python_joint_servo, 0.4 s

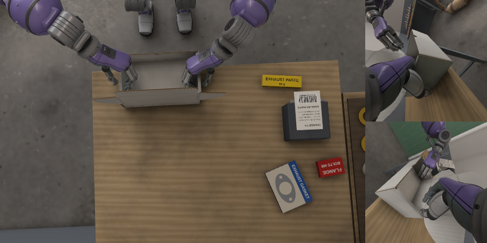R joints 67 49 -48 117 63 -53 -45, 517 -98 918, 56 1 -83, 5 100 4, 19, tips 15 30 124, 21 64 125, 4 64 126, -12 65 122. L joints 40 32 -19 109 58 -62 -75, 516 127 833, 59 -2 -81, -2 100 -4, 21, tips 15 -29 124, 21 -65 126, 5 -65 125, -12 -66 121. Torso joints 422. Base. Camera 759 74 2057, -10 0 -99, 4 100 -1
right.servo_j([1.175, 0.860, -0.838, 2.041, 1.092, -0.924, -0.788])
right.gripper.move(0.019)
right.move_thumb(0.015, 0.030, 0.124)
right.move_index(0.021, 0.064, 0.125)
right.move_middle(0.004, 0.064, 0.126)
right.move_ring(-0.012, 0.065, 0.122)
left.servo_j([0.695, 0.551, -0.332, 1.903, 1.009, -1.075, -1.317])
left.gripper.move(0.021)
left.move_thumb(0.015, -0.029, 0.124)
left.move_index(0.021, -0.065, 0.126)
left.move_middle(0.005, -0.065, 0.125)
left.move_ring(-0.012, -0.066, 0.121)
torso.move(0.422)
base.move(0.000, 0.000, 0.000)

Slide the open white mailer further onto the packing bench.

right.servo_j([1.042, 0.848, -0.900, 1.898, 1.103, -0.712, -1.039])
right.gripper.move(0.020)
right.move_thumb(0.015, 0.029, 0.124)
right.move_middle(0.004, 0.065, 0.126)
left.servo_j([0.695, 0.551, -0.332, 1.903, 1.008, -1.075, -1.317])
left.gripper.move(0.022)
left.move_thumb(0.014, -0.029, 0.124)
